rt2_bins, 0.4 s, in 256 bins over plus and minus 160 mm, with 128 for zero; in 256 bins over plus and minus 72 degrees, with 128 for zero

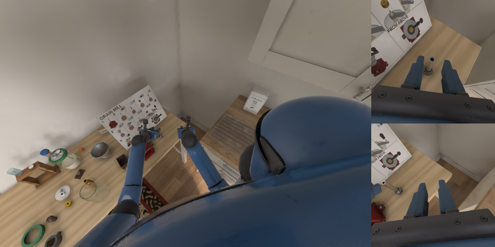R 514 -272 204, 72 -26 -64, -33 -94 0, 23. L 634 -115 140, 56 -52 -64, -68 -73 0, 36. Base. Camera 110 -63 894, 51 -28 -82, -49 -87 -1

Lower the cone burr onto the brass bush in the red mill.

0 128 128 128 128 128 128 192 129 128 125 128 128 128 159 128 128 128
